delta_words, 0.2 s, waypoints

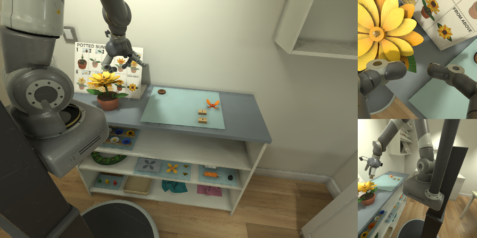R -278 381 873, -19 93 32, 76 -7 64, 27, tips 0 -27 158, 30 124 157, 0 24 160, -30 121 160. Base. Camera 608, 3 62 79, 100 -5 0

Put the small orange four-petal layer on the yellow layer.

R right 110 down 10 away 10 cw 11 tipright 4 close 1t500501500i500500500m500500500r500504496 B500500500
